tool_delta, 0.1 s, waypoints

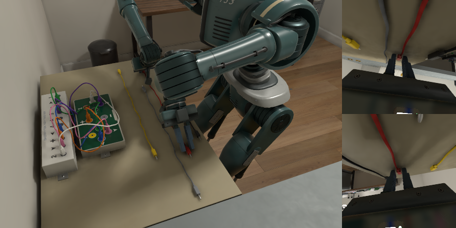R -123 618 1052, -23 71 67, -94 2 -34, 18. L 46 618 591, 26 70 -67, 93 0 36, 18. Base. Camera 634, 0 64 77, 100 1 0

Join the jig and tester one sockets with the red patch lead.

R501500501500500500482 L501500500501501500482 B500500500
